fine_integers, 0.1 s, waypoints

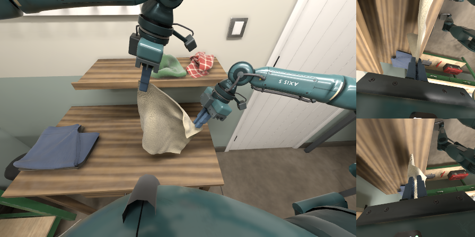R 411 -152 1047, -2 50 -87, -100 -2 1, 9. L 435 12 1209, 5 34 -94, -99 15 0, 3. Base. Head -12 46. Camera 109 -16 1403, 68 -14 -72, -20 -98 0
41149,-15201,104731,-19504,19139,5265,860,43537,1190,120901,-18636,21714,3265,278,0,0,0,-2017,7977

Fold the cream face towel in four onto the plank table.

40954,-16747,104997,-19168,18834,5799,3533,43556,1121,120897,-18617,21724,3267,30,-6,-27,0,-2132,8017
